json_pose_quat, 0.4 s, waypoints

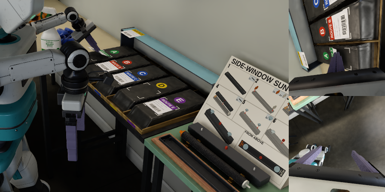R 366 -352 1151, 0 0 -100, 0 -100 0, 128. L 307 704 981, 47 30 -83, -68 -47 -56, 0. Base. Camera 509 -1173 1780, 4 87 -50, 100 0 7
{"right": {"position": [0.366, -0.352, 1.151], "rotation": [0.000, -1.000, 0.000, 0.000], "gripper": 0.128}, "left": {"position": [0.307, 0.704, 0.981], "rotation": [0.256, -0.846, 0.445, -0.144], "gripper": 0.000}, "base": [0.000, 0.000, 0.000]}

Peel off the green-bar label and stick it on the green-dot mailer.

{"left": {"position": [0.300, 0.701, 0.963], "rotation": [0.259, -0.849, 0.440, -0.133]}}
